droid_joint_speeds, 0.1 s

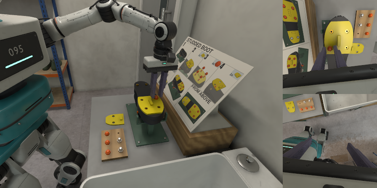R joints -17 129 76 110 -31 114 -114, 235 -229 447, 0 0 -100, 0 -100 0, 128. L joints 115 21 -122 67 120 -80 154, 571 169 185, 0 0 -100, -89 -46 0, 27. Torso joints 325. Base. Camera 549 -387 536, -7 84 -54, 99 12 6

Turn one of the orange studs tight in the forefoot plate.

[0.00, 0.00, 0.00, 0.00, 0.00, 0.00, 0.00, 0.00, -0.02, 0.00, 0.00, 0.00, -0.01, 0.01, 0.07, 1.00, -0.001, 0.000, 0.000, 0.00]
